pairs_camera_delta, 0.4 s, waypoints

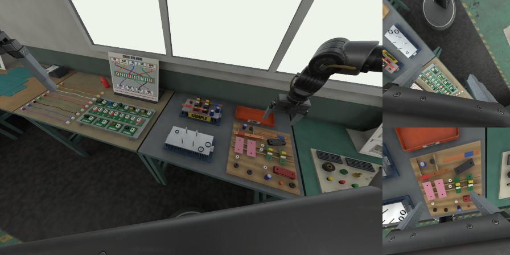R 410 -38 612, 0 61 79, 96 23 -18, 110. L -366 -76 273, 0 61 79, -94 28 -22, 110. Base. Camera 1531, 0 -61 -79

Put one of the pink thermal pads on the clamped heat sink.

R: position x=-64 y=+62 z=+80 rotation rx=-0.2 ry=+0.2 rz=+0.3 grip=-40 | L: position x=+0 y=+0 z=+0 | base forward=+0 left=+0 turn_left=+0.0
